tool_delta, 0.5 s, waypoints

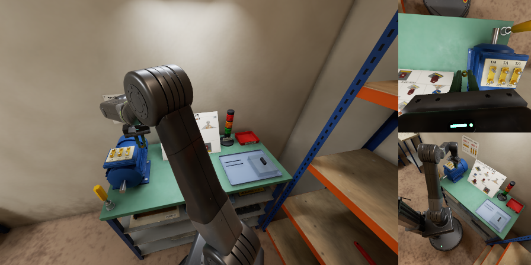R -285 466 537, 1 100 0, -93 1 -36, 14. Base. Camera 739, 0 59 81, 100 0 0

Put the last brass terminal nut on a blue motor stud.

R489582502499499457493 B500500500
